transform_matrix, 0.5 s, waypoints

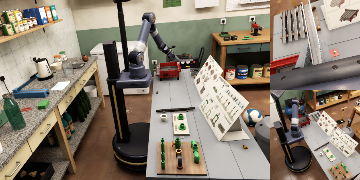R 444 311 212, 73 0 -68, 2 -100 1, 24. Base. Camera 323 -1738 914, -16 88 -44, 99 12 -10
matrix: 0.683 0.017 0.730 0.444 0.019 -1.000 0.005 0.311 0.730 0.011 -0.684 0.212; gripper: 0.024
base: 0.000 0.000 0.000

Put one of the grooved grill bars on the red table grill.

matrix: 0.683 0.025 0.730 0.333 0.026 -1.000 0.010 0.307 0.730 0.012 -0.684 0.175; gripper: 0.000
